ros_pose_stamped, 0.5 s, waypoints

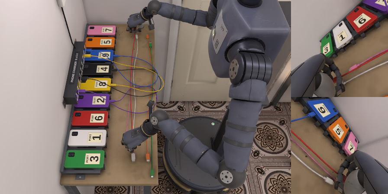R 450 -435 43, 1 -25 -97, 100 3 0, 0, tips 17 40 107, 19 53 108, 6 46 62, -10 43 56, -22 42 51. L 445 270 42, 0 10 -100, -99 -13 -2, 0, tips 18 -41 106, 19 -53 107, 7 -45 63, -10 -43 56, -22 -42 51. Base. Camera 393 793 1144, 0 -58 -82, -100 0 0
right_pose: {position: {x: 0.4505, y: -0.4349, z: 0.0427}, orientation: {x: 0.692, y: 0.711, z: -0.086, w: 0.090}}
right_gripper: {position: 0.0000}
right_thumb: {thumb_x: 0.0172, thumb_y: 0.0403, thumb_z: 0.1066}
right_index: {index_x: 0.0190, index_y: 0.0531, index_z: 0.1079}
right_middle: {middle_x: 0.0064, middle_y: 0.0456, middle_z: 0.0621}
right_ring: {ring_x: -0.0100, ring_y: 0.0431, ring_z: 0.0559}
right_little: {little_x: -0.0220, little_y: 0.0420, little_z: 0.0508}
left_pose: {position: {x: 0.4449, y: 0.2700, z: 0.0422}, orientation: {x: -0.751, y: 0.659, z: 0.031, w: 0.038}}
left_gripper: {position: 0.0000}
left_thumb: {thumb_x: 0.0185, thumb_y: -0.0409, thumb_z: 0.1062}
left_index: {index_x: 0.0190, index_y: -0.0530, index_z: 0.1074}
left_middle: {middle_x: 0.0068, middle_y: -0.0448, middle_z: 0.0628}
left_ring: {ring_x: -0.0099, ring_y: -0.0426, ring_z: 0.0561}
left_little: {little_x: -0.0218, little_y: -0.0418, little_z: 0.0511}
base: {forward: 0.0000, left: 0.0000, turn_left: 0.000}

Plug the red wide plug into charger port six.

right_pose: {position: {x: 0.3325, y: -0.4071, z: 0.0468}, orientation: {x: 0.691, y: 0.712, z: -0.087, w: 0.089}}
right_thumb: {thumb_x: 0.0206, thumb_y: 0.0595, thumb_z: 0.0927}
right_index: {index_x: 0.0227, index_y: 0.0351, index_z: 0.0950}
right_middle: {middle_x: 0.0064, middle_y: 0.0457, middle_z: 0.0621}
right_ring: {ring_x: -0.0099, ring_y: 0.0433, ring_z: 0.0556}
right_little: {little_x: -0.0215, little_y: 0.0418, little_z: 0.0507}
left_pose: {position: {x: 0.3294, y: 0.2980, z: 0.0464}, orientation: {x: -0.751, y: 0.658, z: 0.031, w: 0.038}}
left_thumb: {thumb_x: 0.0213, thumb_y: -0.0615, thumb_z: 0.0910}
left_index: {index_x: 0.0239, index_y: -0.0335, index_z: 0.0927}
left_middle: {middle_x: 0.0068, middle_y: -0.0443, middle_z: 0.0631}
left_ring: {ring_x: -0.0102, ring_y: -0.0420, ring_z: 0.0564}
left_little: {little_x: -0.0212, little_y: -0.0411, little_z: 0.0513}
